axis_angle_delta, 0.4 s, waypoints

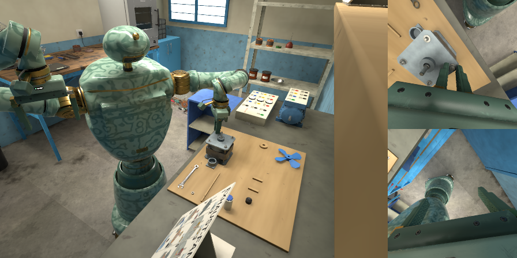R 318 -278 316, 0 0 -100, 0 -100 0, 110. L 352 299 121, 0 0 -100, -92 38 0, 17. Base. Camera 946 -193 633, -71 44 -56, 51 86 3

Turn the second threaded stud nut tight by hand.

right position: 0.0 0.0 0.0
left position: 0.0 0.0 0.0; rotation: 0.00 0.00 1.00 54.7
base: 0.0 0.0 0.0
